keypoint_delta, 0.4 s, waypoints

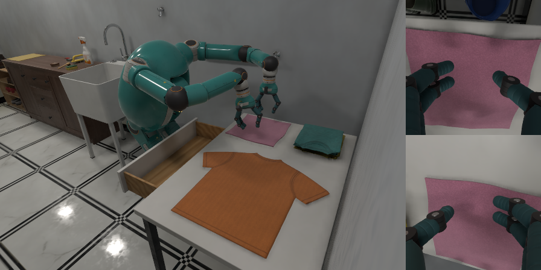R 187 550 1024, 22 97 -9, -87 24 44, 50, tips 0 -34 146, 12 33 146, -12 33 146. L 299 548 1180, 0 100 -1, 83 0 -55, 49, tips 0 34 146, 12 -33 146, -12 -33 146. Base. Camera 1408, -3 50 87, 100 6 0

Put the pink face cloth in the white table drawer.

R555501530446523508441490526t500500500i500500500m500500500 L499502500505499498497499502t500500500i500500500m500500500 B500500500
